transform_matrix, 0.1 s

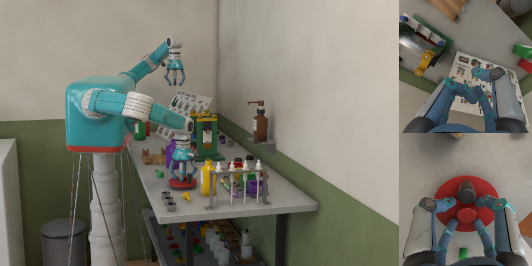R 386 -295 37, -1 0 -100, -100 9 1, 45, tips 0 -29 123, 29 0 123, 0 29 123, -29 0 123. L 308 348 345, -1 0 -100, -100 -9 1, 33, tips 0 22 123, -15 0 95, 0 -24 123, -29 0 123. Base. Camera 512 -2303 646, -3 98 -21, 100 3 0
right matrix: -0.088 -0.996 -0.007 0.386 -0.996 0.088 0.000 -0.295 0.001 0.007 -1.000 0.037; gripper: 0.045; thumb: 0.000 -0.029 0.123; index: 0.029 0.000 0.123; middle: 0.000 0.029 0.123; ring: -0.029 0.000 0.123
left matrix: 0.091 -0.996 -0.006 0.308 -0.996 -0.091 0.003 0.348 -0.003 0.005 -1.000 0.345; gripper: 0.033; thumb: 0.000 0.022 0.123; index: -0.015 0.000 0.095; middle: 0.000 -0.024 0.123; ring: -0.029 0.000 0.123
base: 0.000 0.000 0.000

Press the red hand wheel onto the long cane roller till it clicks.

right matrix: -0.087 -0.996 -0.006 0.387 -0.996 0.087 0.000 -0.295 0.000 0.006 -1.000 0.037; thumb: 0.000 -0.030 0.123; index: 0.030 0.000 0.123; middle: 0.000 0.028 0.123; ring: -0.030 0.000 0.123
left matrix: 0.091 -0.996 -0.006 0.308 -0.996 -0.091 0.002 0.348 -0.003 0.005 -1.000 0.345; gripper: 0.032; middle: 0.000 -0.025 0.123; ring: -0.028 0.000 0.123
